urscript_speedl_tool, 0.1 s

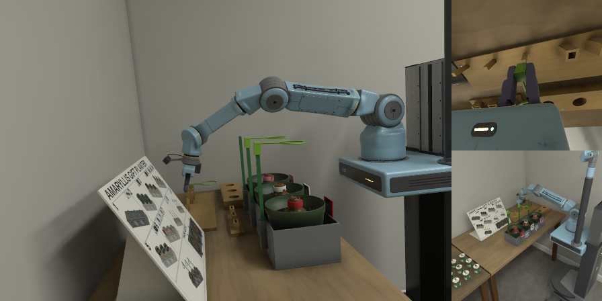R -176 264 1126, -26 96 -1, -6 0 100, 15. Base. Camera 369, -1 12 99, 100 9 0

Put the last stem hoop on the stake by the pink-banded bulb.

speedl(in_tool([0.000, 0.000, 0.000, 0.00, 0.00, 0.00]), a=5)
rq_move(255)
set_base([0.000, 0.000, 0.00])
